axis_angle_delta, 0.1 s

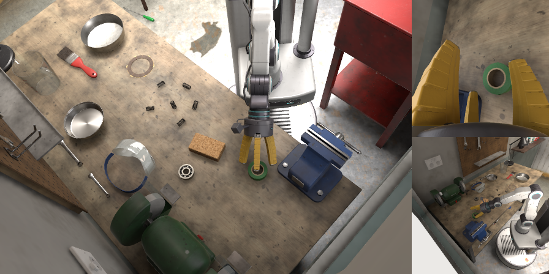R 548 -49 68, 80 -8 -59, -38 -83 -40, 79. Camera 958 -56 1129, -43 -13 -89, -1 99 -14

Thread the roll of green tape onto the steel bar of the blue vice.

position: 0.0 0.1 0.0; rotation: 0.26 -0.79 0.56 0.1; gripper: 7.9
